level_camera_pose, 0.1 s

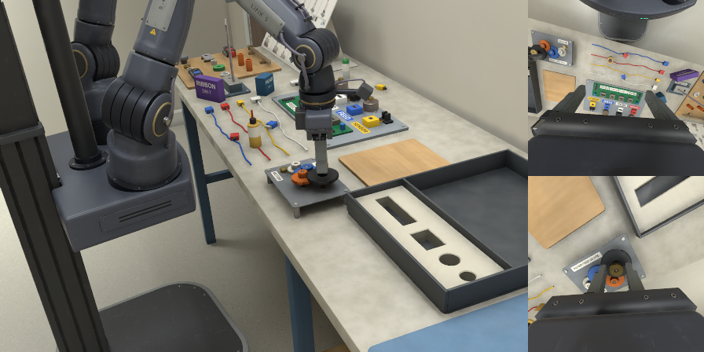R 61 530 1025, 0 100 0, -9 0 -100, 34. L -80 270 1341, 0 100 0, -47 0 88, 110. Camera 616, -5 47 88, 100 10 0
R515632506500600500491500400034 L480567585500600500453500588110

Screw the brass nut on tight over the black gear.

R515631506
